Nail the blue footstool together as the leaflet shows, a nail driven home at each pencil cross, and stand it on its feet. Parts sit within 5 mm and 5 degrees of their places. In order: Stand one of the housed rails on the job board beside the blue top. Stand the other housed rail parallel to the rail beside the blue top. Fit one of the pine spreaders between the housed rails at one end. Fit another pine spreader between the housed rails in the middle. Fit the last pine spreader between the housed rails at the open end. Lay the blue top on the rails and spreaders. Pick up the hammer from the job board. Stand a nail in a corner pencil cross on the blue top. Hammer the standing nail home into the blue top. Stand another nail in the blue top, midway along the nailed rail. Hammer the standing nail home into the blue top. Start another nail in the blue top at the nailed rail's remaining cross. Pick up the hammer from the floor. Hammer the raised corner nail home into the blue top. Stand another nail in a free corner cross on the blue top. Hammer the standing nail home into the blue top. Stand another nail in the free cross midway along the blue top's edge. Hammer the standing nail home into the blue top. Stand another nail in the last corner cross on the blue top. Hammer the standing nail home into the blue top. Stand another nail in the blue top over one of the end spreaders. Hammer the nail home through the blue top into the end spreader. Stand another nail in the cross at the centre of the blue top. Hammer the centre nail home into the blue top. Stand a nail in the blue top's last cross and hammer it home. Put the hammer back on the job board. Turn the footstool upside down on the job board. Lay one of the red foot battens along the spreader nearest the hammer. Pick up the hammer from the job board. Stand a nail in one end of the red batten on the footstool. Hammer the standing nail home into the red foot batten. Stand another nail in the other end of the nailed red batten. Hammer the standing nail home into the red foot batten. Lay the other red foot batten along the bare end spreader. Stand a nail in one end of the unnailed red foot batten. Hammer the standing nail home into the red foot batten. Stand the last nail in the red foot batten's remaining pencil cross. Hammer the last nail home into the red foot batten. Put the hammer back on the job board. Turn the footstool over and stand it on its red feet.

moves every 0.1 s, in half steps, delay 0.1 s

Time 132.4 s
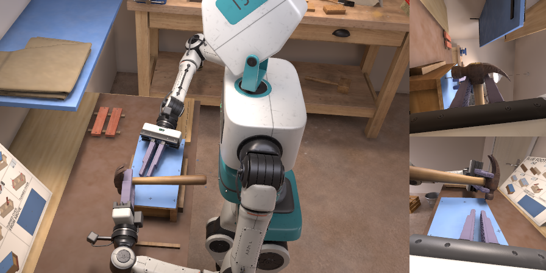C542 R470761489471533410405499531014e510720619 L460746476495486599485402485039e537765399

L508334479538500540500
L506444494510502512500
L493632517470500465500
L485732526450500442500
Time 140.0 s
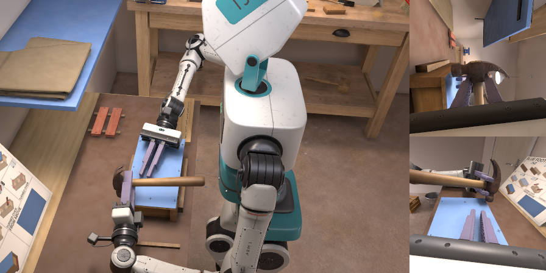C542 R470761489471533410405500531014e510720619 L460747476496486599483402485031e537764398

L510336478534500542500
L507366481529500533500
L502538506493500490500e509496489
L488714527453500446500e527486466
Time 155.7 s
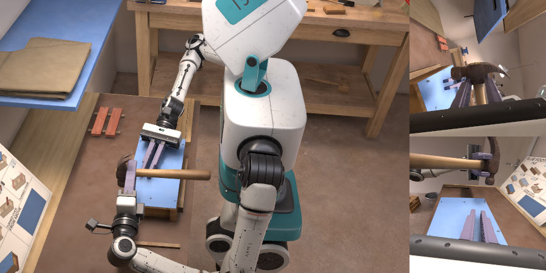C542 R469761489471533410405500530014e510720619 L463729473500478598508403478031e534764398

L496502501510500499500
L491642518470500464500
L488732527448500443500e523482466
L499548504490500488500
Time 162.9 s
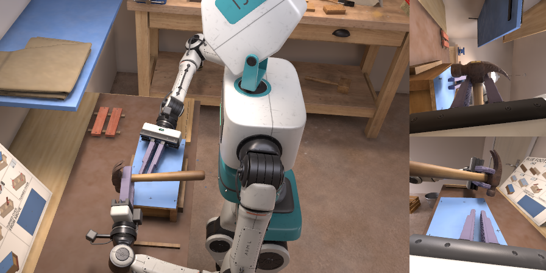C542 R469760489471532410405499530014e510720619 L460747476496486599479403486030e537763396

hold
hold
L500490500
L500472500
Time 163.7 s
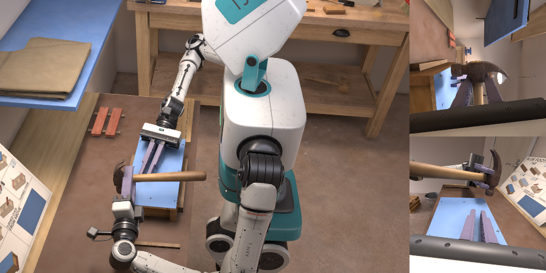C542 R469760489471533410405499530014e510720619 L462740475497494600489401494030e536760392

L509486495489500518500
L508488498490500514500
L505494496
hold
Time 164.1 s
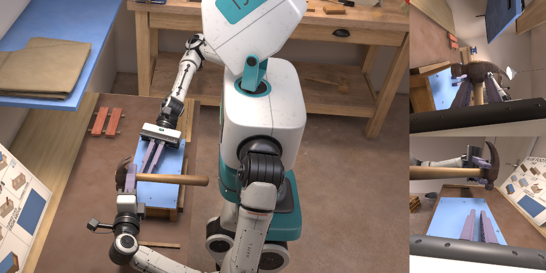C542 R469760489471533410405499530014e510720619 L463738474497501600499400501030e535758389

hold
L500498500501500502500
hold
hold
L537450465501500548500
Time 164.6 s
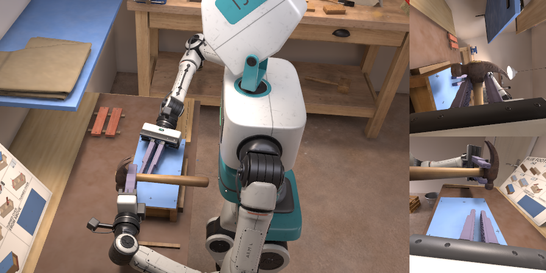C542 R469760489471533410405499530014e510720619 L463739474497501600500400501030e535758389

L572406431499502595500
L576408430496502613500
L557432448498502614500
L542444459501502615500
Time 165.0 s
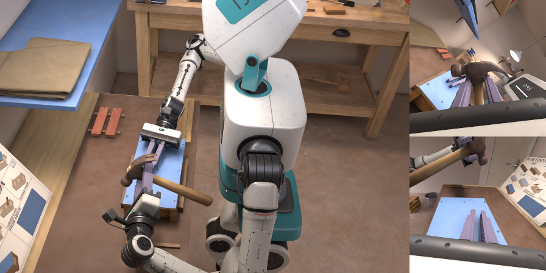C542 R469760489471533410405499530014e510720619 L476723461497501600562421503030e543759389

L537452465500502607500
L523472480500502565500
L507490496499502523510
L500496500
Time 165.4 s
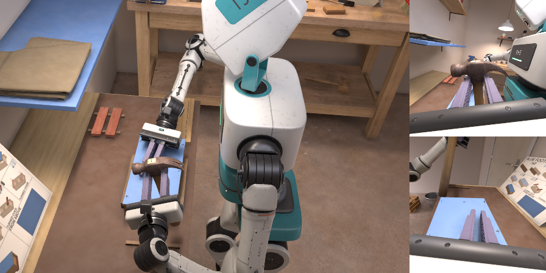C542 R469760489471533410405499530014e510720619 L482715456498501600596472502030e541762394

hold
hold
L500498500502500499460
L500498500502500499460
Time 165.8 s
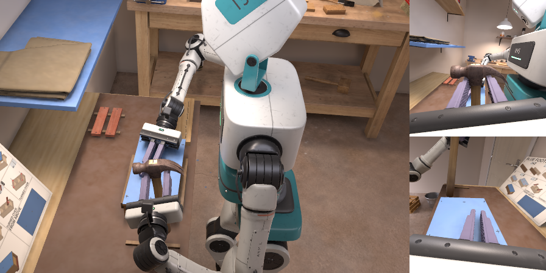C542 R469760489471533410405499530014e510720619 L482715456498501600596472502041e541762394

hold
hold
hold
hold
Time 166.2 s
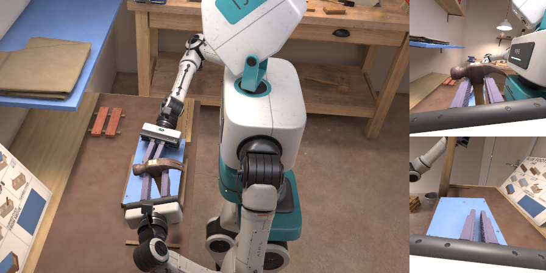C542 R469760489471533410405499530014e510720619 L482715455498500600596472502033e541762394

L497502503499500492500
L485518517500500454500
L470536531501500410500
L458548539503498390500
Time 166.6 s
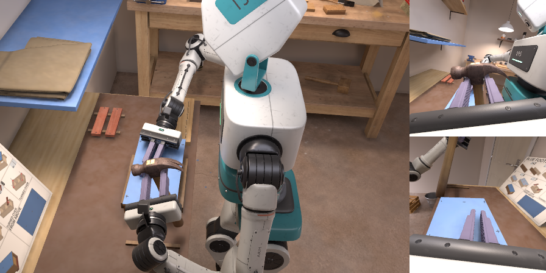C542 R469760489471533410405499530014e510720619 L480718458498500600586450502032e543760391

L451558545502498386500
L434580563502498386500
L422594573502498394500
L449564550500498435500
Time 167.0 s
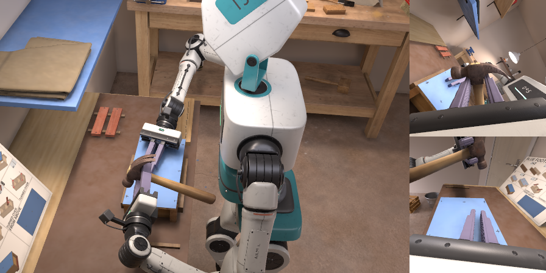C542 R469760489471533410405499531014e510720619 L468733470499500600519402500032e536757388

L483522518499498477500
L498500501499498496500
hold
L499490498505500503500
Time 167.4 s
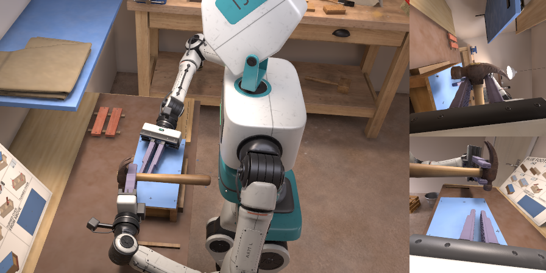C542 R469760489471533410405499530014e510720619 L463739474498501600499400501032e535758389

L496448495532502509500
L494412489557504513500
L495434491543502509500
L496498501510500497500
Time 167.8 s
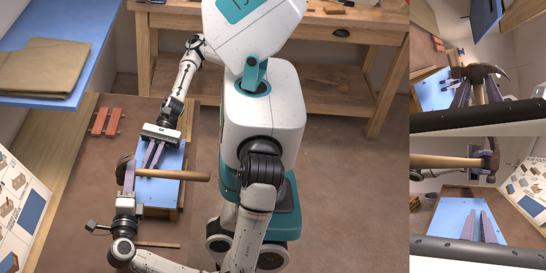C542 R469760489471533410405499530014e510720619 L462727472500474597506403475032e534764398

L491644519470500464500
L488734529448500443500
L499548504490500488500e505494490
L511356482529500537500e487504511
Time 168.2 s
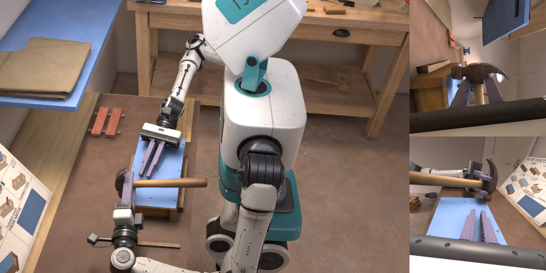C542 R469760489471533410405499531014e510720619 L460748475496489599486402489038e537762395

L509332481538502540500
L506444494510500512500
L495634516470500465500
L488732527448500443500
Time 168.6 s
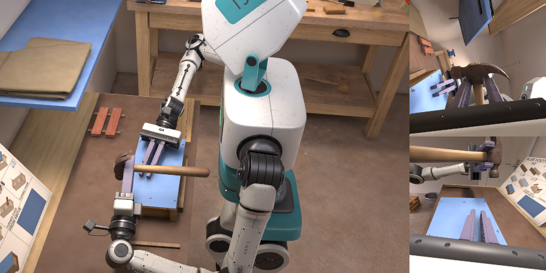C542 R469760489471533410405499530014e510720619 L462732473499477597501403477032e536763396

L499546504490500488500
L511356482529500539500e488508514
L508332479538500540500e481510519
L506444492510500512500e492500502
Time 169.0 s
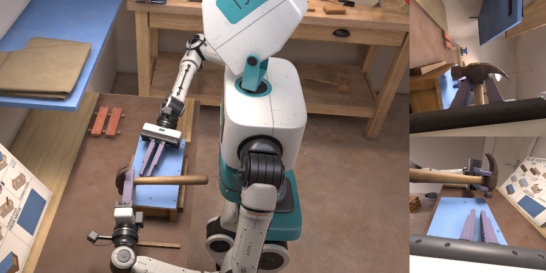C542 R469760489471532410405499530014e510720619 L461730473499475597503403475032e534763397

L495632516470500465500e517490480
L488730527450500442500e519486473
L499546504493500490500e505498496
L511356482529500539500e486510517
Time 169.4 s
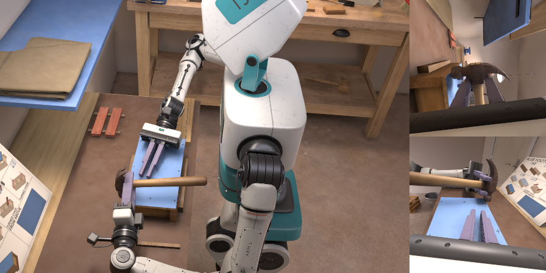C542 R469760489471533410405499530014e510720619 L460748475496490599486402489038e536762395

L508332479538500540500e481512521
L506442494510500512500
L495632516470500465500
L488730527450500442500
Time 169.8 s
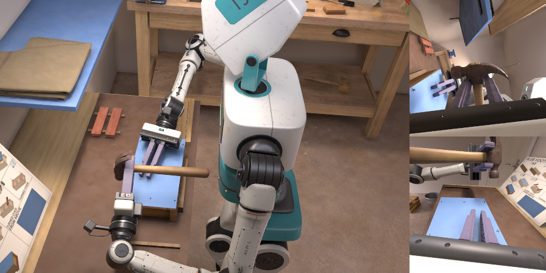C542 R469760489471533410405499530014e510720619 L462732473499477597501403477032e536762395

L499546504493500490500
L511356482529500539500
L508334479538502540500
L506442494510502512500
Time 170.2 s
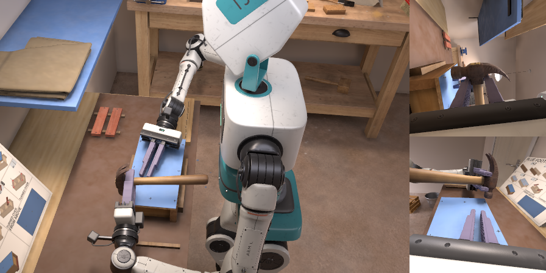C542 R469760489471532410405499530014e510720619 L461730473499475597503403475032e534764398

L495632518470500465500e519486475
L490730526448498443500e521482468
L499546503491500490500e508496493
L510356480529500539500e486510517
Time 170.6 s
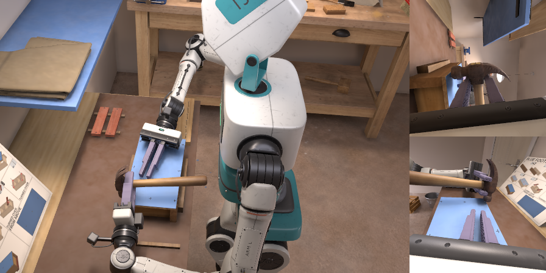C542 R469760489471533410405499530014e510720619 L460748475496490599486402490038e536762395

L508332479538500540500e482512523
L508444493511500513500e493500504
L495632516471500467500e517490480
L488730527450500442500e517486474
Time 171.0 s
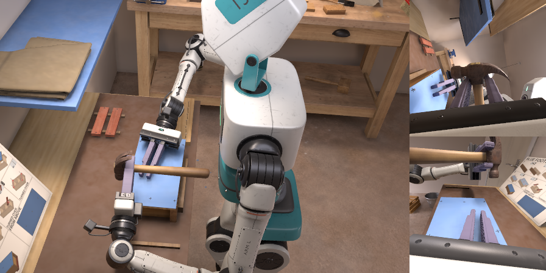C542 R469760489471533410405499530014e510720619 L462732473499477597502403477032e536762395

L497546505492500488500
L511356482529500539500
L508332479538500540500
L506442492510500512500
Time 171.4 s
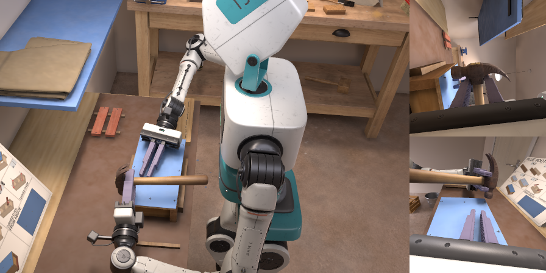C542 R469760489471532410405500530014e510720619 L461730473499475597503403475032e534764398

L495632516470500465500
L488732527450500442500
L499546504492500488500e506496492
L511354482529500539500e487506511
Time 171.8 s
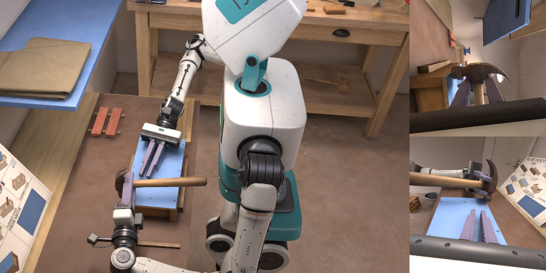C542 R469760489471533410405499530014e510720619 L460749475496489599486402489039e537762395

L508332479538502540500
L506444494511502513500
L495634516471500467500
L490730526448498443500
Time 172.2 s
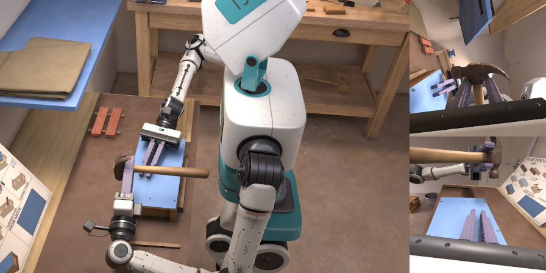C542 R469760489471533410405499530014e510720619 L462732473500477597501403477032e536763396

L499544504492500488500
L511356482529500539500
L506332479538500540500e481508519
L506442494510500512500
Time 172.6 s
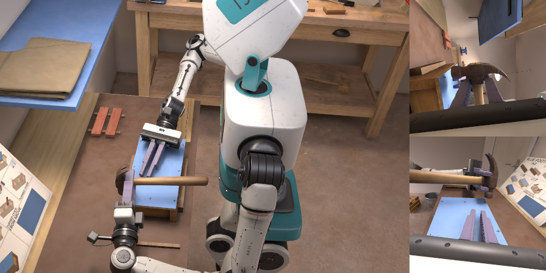C542 R469760489471532410405500530014e510720619 L461730473499475597503403475032e534763397

L495632516470500465500
L488732527450500442500
L499546504493500490500
L511362482525500538500
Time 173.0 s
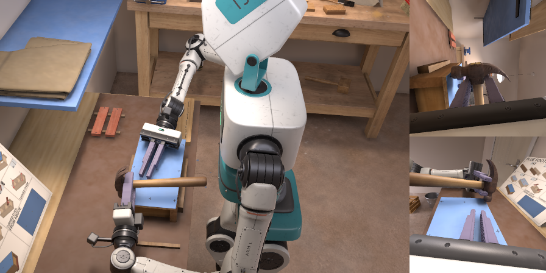C542 R469760489471533410405499530014e510720619 L460749475496489599486402489039e537762395

L512374486506502534500e485486478
L515492501462500506500
L510540505462498493500
L502514499
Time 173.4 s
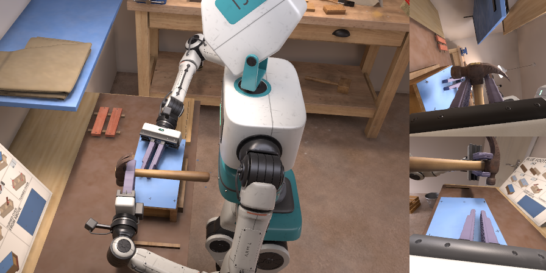C542 R469760489471533410405499530014e510720619 L463737474498498600500400498032e535757388

hold
L500496500
L500490500505500503500
L500458500526502510500
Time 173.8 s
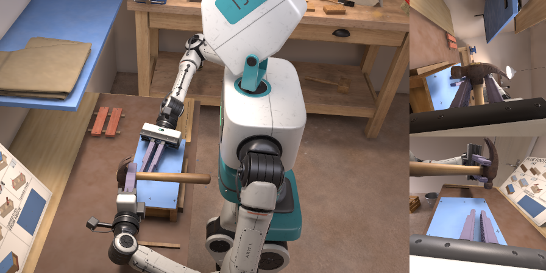C542 R469760489471533410405499530014e510720619 L463737474498500600500400500032e535757388

L499428498545504517500
L499444498534502514500
L499504503506500500500
L491644518470500464500
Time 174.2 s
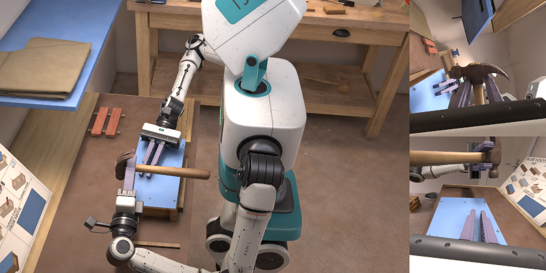C542 R469760489471533410405499530014e510720619 L463727474501477597509403477032e534762396

L490732526448500441500
L501548504490500488500
L509358481529498539500
L506334479538500540500e485510517
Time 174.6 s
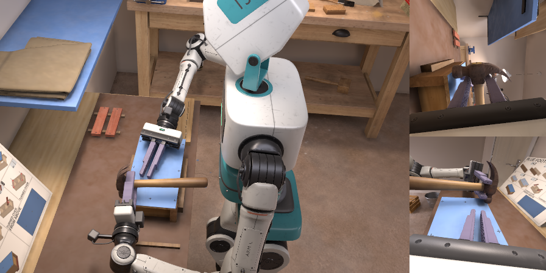C542 R469760489471532410405499530014e510720619 L463744476498490599495401489032e536763396

L506444494510500512500e493496498
L495632516470500465500e514488479
L490730526450500442500e513486475
L499546503492500488500
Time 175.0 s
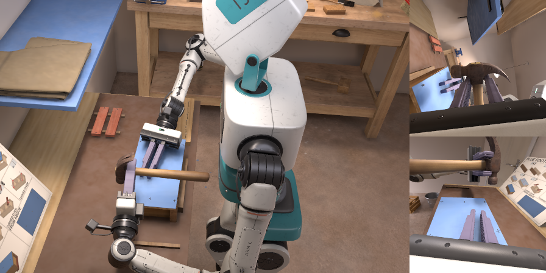C542 R469760489471533410405499530014e510720619 L462747476498493600491401493033e536761393

L508356479529498539500
L506334479538500540500
L506444494510502512500
L495630516471500467500
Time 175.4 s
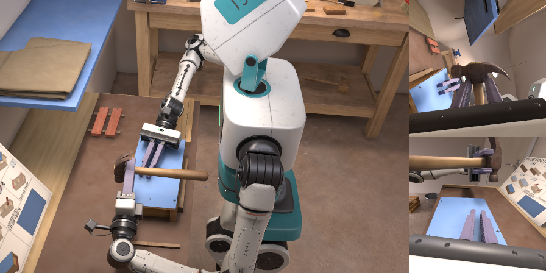C542 R469760489471532410405499530014e510720619 L463728474500478598508403478031e534762395

L487728525448500443500
L499546504492500488500
L508356479529498539500e491506511
L505332475538500540500e484508516
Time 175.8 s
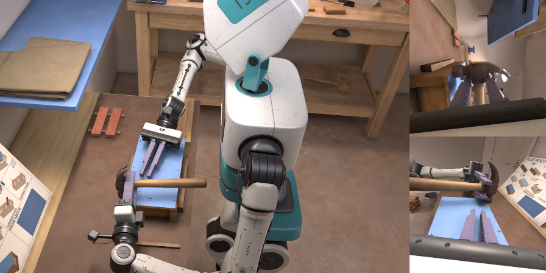C542 R469760489471532410405499530014e510720619 L462744476498489599495401489031e536762395

L508444491510500512500e492498501
L495630518471500467500e515490483
L488728527450500442500e514486477
L499546504492500488500e505498496
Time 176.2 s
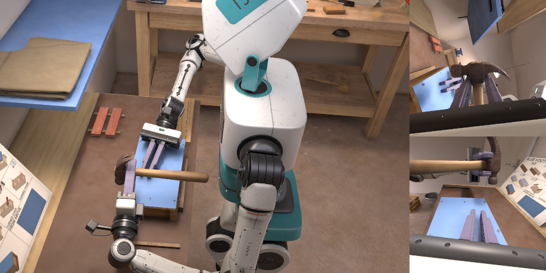C542 R469760489471533410405499530014e510720619 L462748476498493600491401493031e536761393

L508356479529498539500e492508513
L505332477538500540500
L506444494509500514500
L495630518471500467500
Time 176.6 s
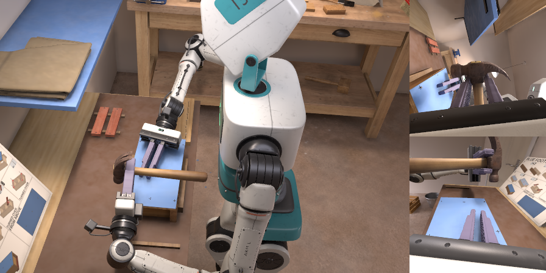C542 R469760489471532410405499530014e510720619 L463728474500478598508403478031e534762395

L490728526450500442500
L499546503490500488500
L508354479529498539500
L505332477538500540500
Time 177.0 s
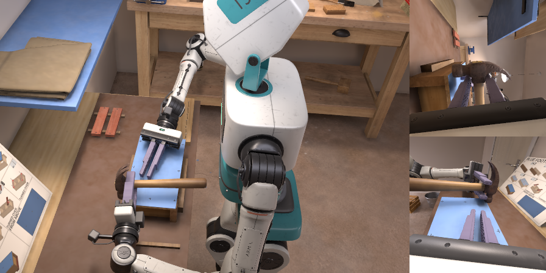C542 R469760489471532410405499530014e510720619 L462744476498490599495401490031e536762395

L508444493510502512500
L495632516471500467500e514486477
L488730527450500442500
L499546504492500488500
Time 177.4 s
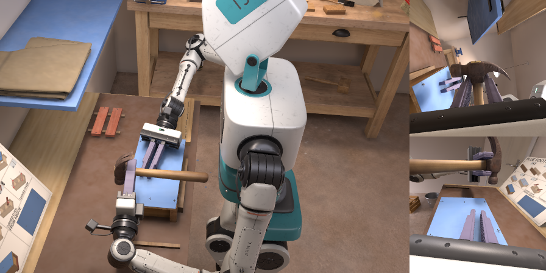C542 R469760489471533410405499530014e510720619 L462748476498493600491401493031e536761393

L509354481529498539500
L505332477538500540500
L506444492511502513500
L495632516471500467500
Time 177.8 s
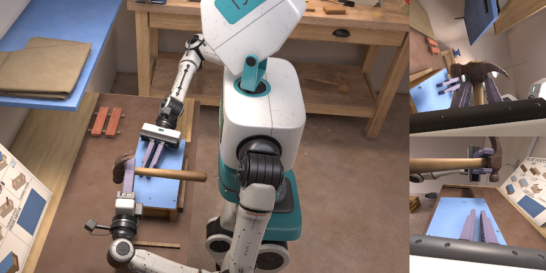C542 R469760489471532410405499530014e510720619 L463728474501478598508403478030e534762396

L488728527448500443500e516484470
L499546504492500488500e505494490
L509354481529498539500
L506332479538500540500
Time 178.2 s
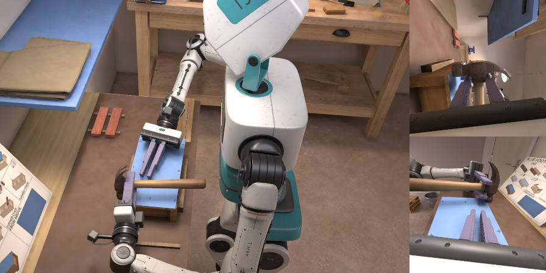C542 R469760489471533410405499530014e510720619 L462744476498489599495401489030e536762394

L508444493511500513500
L495632516471500467500
L489730525450500442500
L499546503492500488500
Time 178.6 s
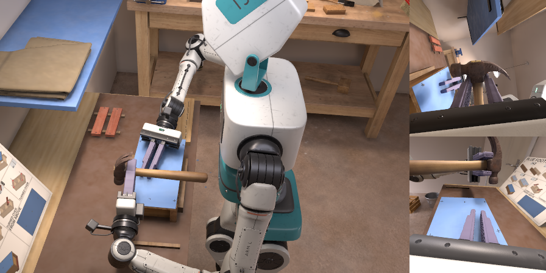C542 R469760489471533410405499530014e510720619 L462748476498493600491401493031e536761393

L509354481529498537500
L504332480536500541500e481508514
L506446494509502514500
L495632516471500467500
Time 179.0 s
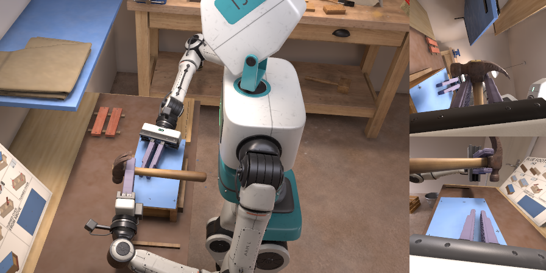C542 R469760489471532410405499530014e510720619 L463728474500478598509403478030e534762395

L490730526450500442500
L499546504492500488500
L509354481525498538500
L505364482512500532500e485486480
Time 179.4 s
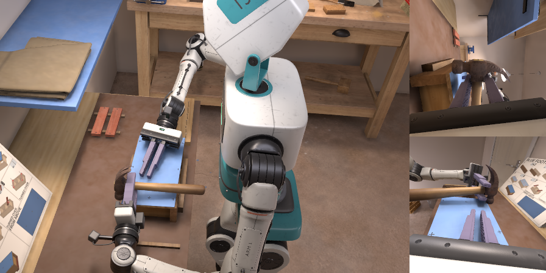C542 R469760489471533410405499530014e510720619 L462744476498489599495401489029e536762395

L509490495469500501500e489458447
L504540501469498489500e500468460
hold
hold
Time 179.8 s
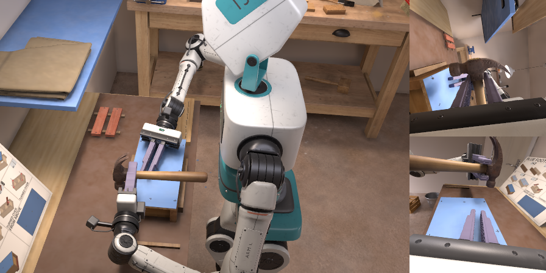C542 R469760489471533410405499530014e510720619 L463737474498499600500400499029e535756387

hold
hold
hold
L518460465499500549500
L535426430497500595500
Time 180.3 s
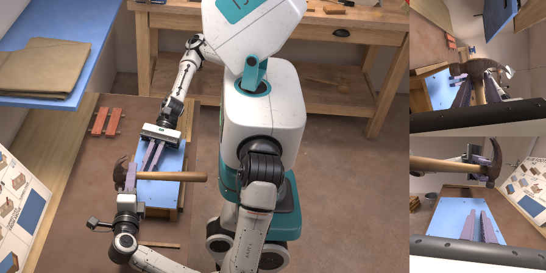C542 R469760489471533410405499530014e510720619 L464736474498499600504400499029e536756387

L537428432496500613500
L528444449498502614500
L521456462498502614500
L517462467498500606500
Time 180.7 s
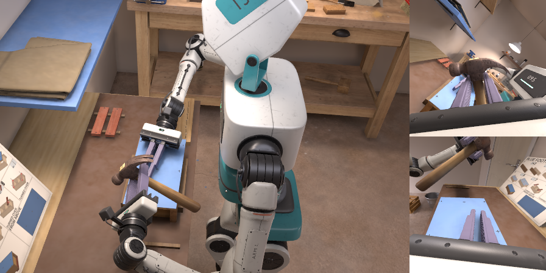C542 R469760489471533410405499530014e510720619 L470722460498500600578437502029e537759390

L510476480500500565500
L503490495499500523512
L500498500
hold
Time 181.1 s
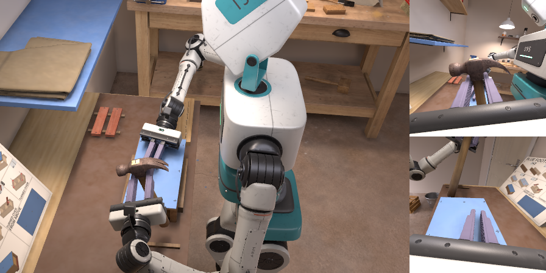C542 R469760489471533410405499530014e510720619 L472718456498501600596473503029e535760392

hold
L500498500502500499460
L499498503502500499460
L500498500500500500460
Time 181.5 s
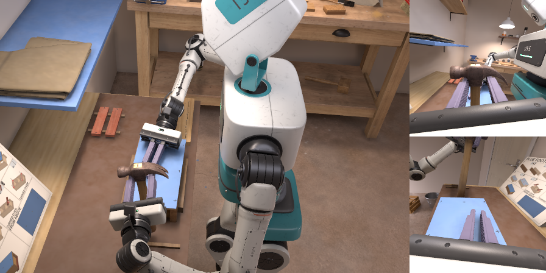C542 R469760489471533410405499530014e510720619 L472718456498501600596472502042e536761393

L500498500
L500498500500500500466
hold
L499500503502500493500
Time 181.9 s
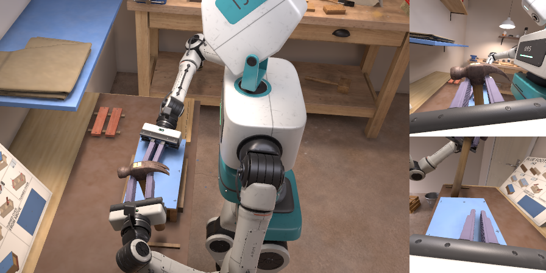C542 R469760489471533410405499530014e510720619 L472718456498501600596472502033e536760392

L492512515502500453500
L486528530503500409500
L481538540503500390500
L478544545502500388500
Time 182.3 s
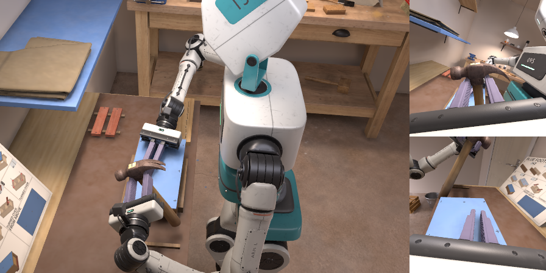C542 R469760489471533410405499530014e510720619 L470723461498500600574432502033e537758388

L469562560502500388500
L464572570503500396500
L475548548502500434500e484498501
L492516515
